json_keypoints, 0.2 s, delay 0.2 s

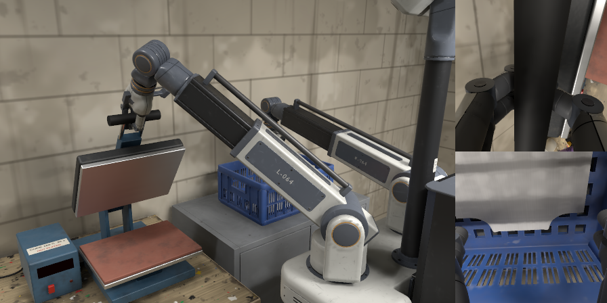R 683 -169 1081, 0 0 -100, 0 100 0, 126, tips 0 -75 146, 12 74 147, -12 74 147. L 521 483 1363, 66 -1 -75, -75 -1 -66, 0, tips 0 1 142, 12 3 144, -12 0 143. Camera -481 876 1595, 78 -56 -28, -58 -81 -1
{"right": {"points": [683.5, -169.2, 1201.3, 683.2, -242.4, 1081.4, 683.2, -96.3, 1081.3], "thumb": [0.0, -74.9, 145.6], "index": [11.5, 73.6, 146.7], "middle": [-11.5, 73.6, 146.7]}, "left": {"points": [441.8, 484.4, 1453.2, 513.0, 483.3, 1356.0, 528.1, 483.5, 1369.2], "thumb": [0.0, 1.0, 142.4], "index": [11.5, 2.5, 143.9], "middle": [-11.5, 0.4, 142.6]}}

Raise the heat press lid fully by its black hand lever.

{"right": {"points": [683.3, -169.6, 1201.4, 683.2, -242.6, 1081.4, 683.2, -96.5, 1081.4]}, "left": {"points": [441.7, 484.0, 1454.1, 501.1, 482.9, 1346.9, 539.1, 483.3, 1379.8], "thumb": [0.0, 29.3, 144.9], "index": [11.5, -24.9, 146.8], "middle": [-11.5, -24.6, 146.9]}}
